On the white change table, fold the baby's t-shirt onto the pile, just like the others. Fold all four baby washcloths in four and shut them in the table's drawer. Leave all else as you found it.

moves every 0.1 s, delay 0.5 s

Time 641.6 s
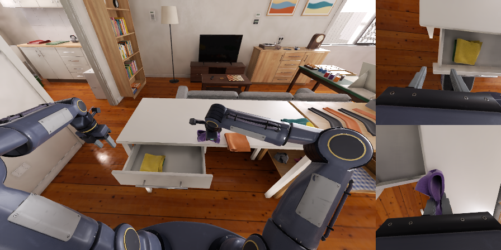C542 R528620367503592539509461592012e591564300 L404620347509599510599491494056e417542267

R494491492490511503500
R494494492491511504500
R495498492493512503500
R495499492495513502500
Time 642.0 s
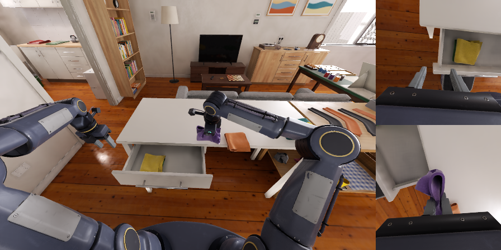C542 R526615365503596526525474593011e587564303 L404620347509599510599491494056e417542267

R495499493497514502500
R495499493497515502500
R495500492497515501500
R494500492498515501500e495500502
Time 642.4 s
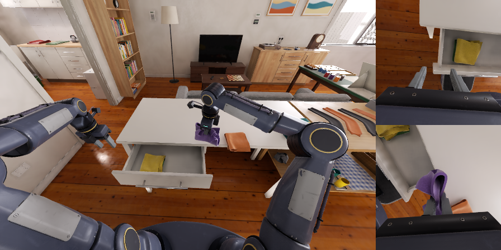C542 R523613362501599515539486591011e583564305 L404620347509599510599491494056e417542267

R494500492498515502500e496500502
R494500492497514502500e496499502
R494499492497514501500e495498501
R494500492498514501500e495499501
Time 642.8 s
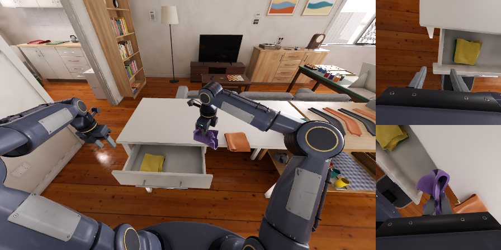C542 R520613359502600509560492580011e580563305 L404620347509599510599491494056e417542267

R494500493498514501500
R495499493498515501500
R494499493498515502500
R494500494498514502500
